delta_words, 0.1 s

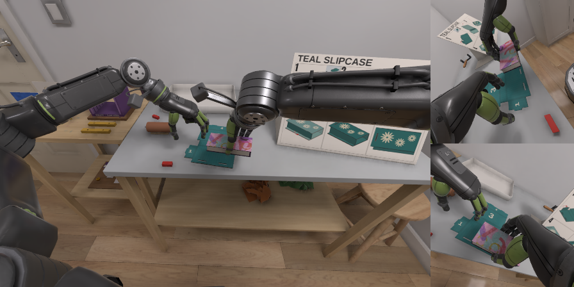R 43 315 364, -17 99 3, 19 0 98, 52, tips 16 12 124, 21 79 125, 4 79 125, -13 79 122, -27 78 109. L -81 340 427, 7 100 -1, -99 7 -8, 71, tips 15 -4 125, 23 -89 126, 7 -90 125, -10 -40 66, -21 -39 60. Base. Head 21 41. Camera 1209, 0 66 75, 100 0 0

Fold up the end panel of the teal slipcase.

R left 2 down 2 away 1 close 15t501544486i500476495m501488497r501493499l501496500 L left 1 up 1 cw 6 open 1t500500499i500500500m500500500l500500500 B500500500 E499500
